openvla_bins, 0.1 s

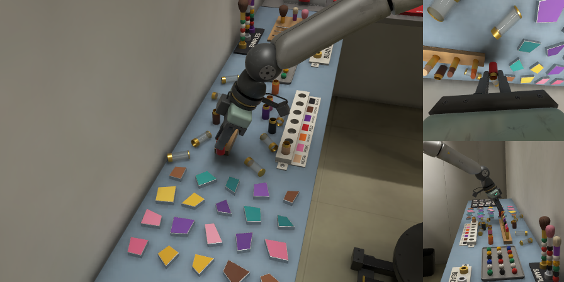R 21 -2 970, -38 69 61, -6 64 -76, 20. Base. Camera 689, -3 -77 -64

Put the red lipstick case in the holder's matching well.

142 112 126 129 133 130 0 128 128 128
